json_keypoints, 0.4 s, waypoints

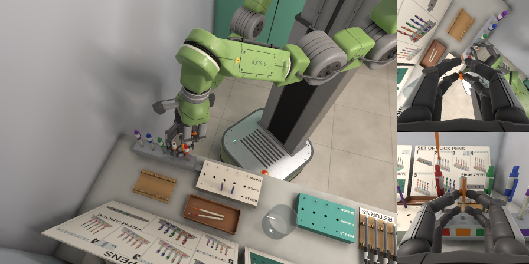R 589 -4 84, 82 57 7, 57 -82 4, 7, tips 18 -11 146, 18 12 146, -18 11 146, -18 -11 146. L 571 56 260, 15 -5 -99, -33 -95 0, 4, tips 18 10 148, 18 -10 147, -18 -15 150, -18 8 149. Base. Camera 745 354 833, -29 -42 -86, -80 59 -2
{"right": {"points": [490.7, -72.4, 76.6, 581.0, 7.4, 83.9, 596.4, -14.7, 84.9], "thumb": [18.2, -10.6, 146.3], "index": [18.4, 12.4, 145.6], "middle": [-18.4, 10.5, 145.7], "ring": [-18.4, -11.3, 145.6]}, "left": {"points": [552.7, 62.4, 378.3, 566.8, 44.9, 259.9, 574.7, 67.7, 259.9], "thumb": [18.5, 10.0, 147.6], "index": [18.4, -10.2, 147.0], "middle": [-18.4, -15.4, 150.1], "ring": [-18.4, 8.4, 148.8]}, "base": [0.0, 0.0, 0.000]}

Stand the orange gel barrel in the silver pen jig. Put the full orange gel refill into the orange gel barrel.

{"right": {"points": [490.7, -72.7, 76.7, 582.9, 4.4, 84.1, 594.3, -12.0, 84.8], "thumb": [18.1, 5.4, 138.3], "index": [19.4, -9.5, 134.8], "middle": [-17.4, -9.6, 135.7], "ring": [-17.4, 7.6, 136.5]}, "left": {"points": [558.3, 15.5, 370.3, 571.8, -2.4, 251.9, 581.0, 17.3, 252.0], "thumb": [18.5, 9.1, 147.3], "index": [18.4, -8.6, 146.5], "middle": [-18.4, -5.6, 147.0], "ring": [-18.4, 0.1, 145.7]}}
